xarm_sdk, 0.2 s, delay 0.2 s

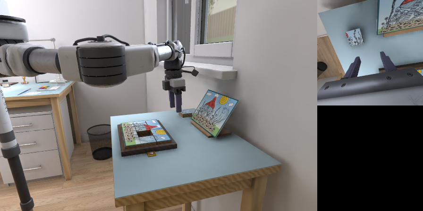R 777 15 796, 7 0 -100, 0 -100 0, 58. Base. Camera 504 -657 1013, 27 92 -28, 96 -29 -2
arm.set_servo_cartesian([777.0, 14.9, 796.4, 179.9, -3.7, 0.3])
arm.set_gripper_position(447)
base.move(0.0, 0.0, 0.0)

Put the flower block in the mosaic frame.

arm.set_servo_cartesian([834.8, 48.4, 785.8, 179.9, -5.7, 1.0])
